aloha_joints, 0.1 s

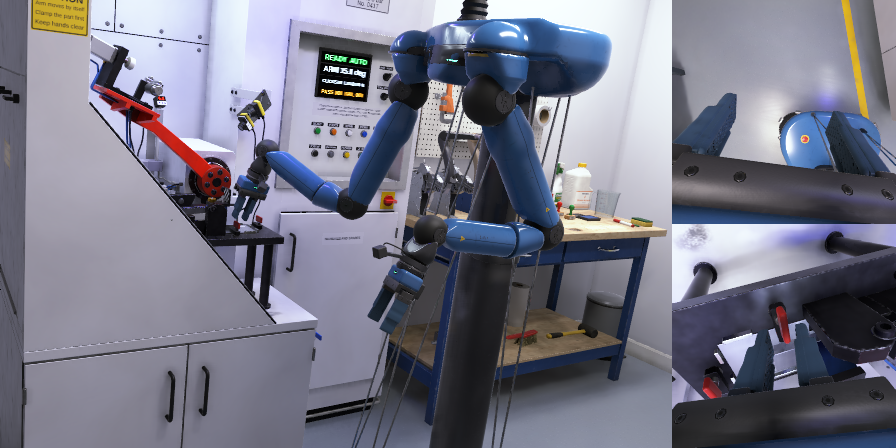R joints 41 14 103 5 -100 36, 463 -525 1018, 28 -13 -95, 93 27 24, 25. L joints 7 -43 139 0 -70 165, 273 241 965, 42 6 -90, -12 -99 -12, 94. Torso joints 798. Base. Camera 823 1468 1457, -32 -92 -21, -95 30 11
[0.125, -0.752, 2.422, -0.008, -1.228, 2.873, 1.00, 0.718, 0.251, 1.790, 0.087, -1.738, 0.622, 0.27, 0.798, 0.000, 0.000, 0.000]

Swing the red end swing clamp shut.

[0.125, -0.753, 2.423, -0.008, -1.228, 2.873, 1.00, 0.718, 0.210, 1.870, -0.003, -1.727, 0.597, 0.26, 0.798, 0.000, 0.000, 0.000]
